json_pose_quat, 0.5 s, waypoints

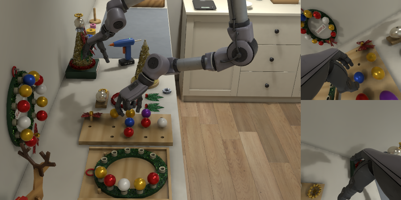R 615 95 164, 0 0 -100, 100 0 0, 96, tips 15 -12 123, 26 105 124, 5 106 125, -16 106 122, -40 102 103. L 329 342 94, 0 0 -100, -76 -65 0, 49, tips 15 -15 124, 23 -79 125, 5 -78 125, -11 -40 66, -27 -37 59. Base. Camera -259 1549 935, 33 -80 -51, -92 -39 1
{"right": {"position": [0.615, 0.095, 0.164], "rotation": [0.000, 0.707, 0.707, 0.000], "gripper": 0.096, "thumb": [0.015, -0.012, 0.123], "index": [0.026, 0.105, 0.124], "middle": [0.005, 0.106, 0.125], "ring": [-0.016, 0.106, 0.122], "little": [-0.040, 0.102, 0.103]}, "left": {"position": [0.329, 0.342, 0.094], "rotation": [0.002, -0.907, 0.421, 0.001], "gripper": 0.049, "thumb": [0.015, -0.015, 0.124], "index": [0.023, -0.079, 0.125], "middle": [0.005, -0.078, 0.125], "ring": [-0.011, -0.040, 0.066], "little": [-0.027, -0.037, 0.059]}, "base": [0.000, 0.000, 0.000]}

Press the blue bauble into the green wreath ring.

{"left": {"position": [0.328, 0.344, 0.053], "gripper": 0.041, "thumb": [0.015, -0.020, 0.124], "index": [0.023, -0.074, 0.125], "middle": [0.005, -0.073, 0.125], "ring": [-0.012, -0.041, 0.065]}}
